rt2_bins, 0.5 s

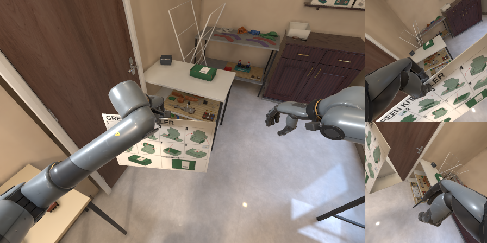R 522 -333 1244, 6 2 -100, 92 39 6, 31, tips 17 23 123, 26 70 125, 6 71 125, -15 71 121. L 548 89 1254, 8 -2 -100, -98 16 -8, 0, tips 17 -39 122, 24 -53 124, 6 -52 124, -13 -53 119. Base. Head 0 46. Camera 132 1 1676, 70 0 -72, 0 -100 0

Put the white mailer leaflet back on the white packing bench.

0 127 127 128 128 128 128 172 128 128 128 128 128 128 128 128 128 128 128 128 128 127 128 128 128 128 255 128 128 128 128 128 128 128 128 128 128 128 128 135 128 140 128 128
